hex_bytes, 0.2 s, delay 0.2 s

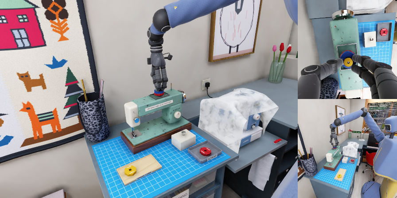R 27 325 908, 0 100 -1, 33 -1 -94, 23, tips 0 -24 176, 15 22 177, -15 22 178. Camera 1447, -3 40 92, 100 7 0

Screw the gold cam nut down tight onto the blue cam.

7F08017F37E9808298D89800800800800800800800800800
